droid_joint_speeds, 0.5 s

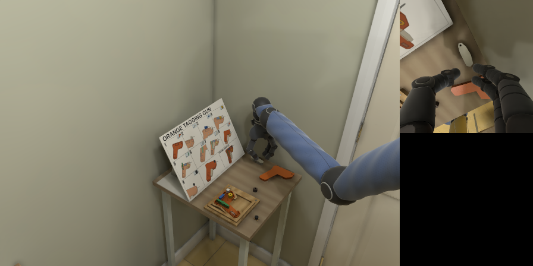R joints 19 27 43 63 6 -95 87, 567 -925 64, -8 -4 -100, -79 -61 8, 26, tips 0 -25 177, 15 23 178, -15 23 178. Torso joints 931. Base. Camera 372 378 1056, 30 -78 -56, -94 -35 -1

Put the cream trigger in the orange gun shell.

[-0.04, 0.03, -0.12, -0.12, 0.05, 0.18, 0.05, 0.83, 0.000, 0.000, 0.000, 0.000, 0.000, 0.000, 0.000, 0.000, 0.000, 0.000, 0.000, 0.000, 0.000]
